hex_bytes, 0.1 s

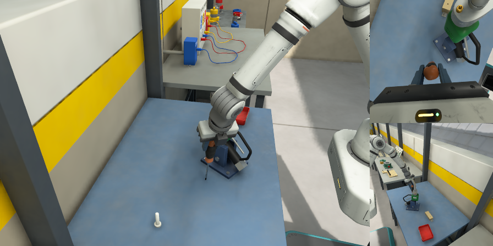R 85 570 735, -12 92 37, 96 2 26, 34. Base. Camera 744, 0 55 84, 100 0 0

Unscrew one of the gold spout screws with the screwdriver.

7F18048037FF71B801BFE800800800
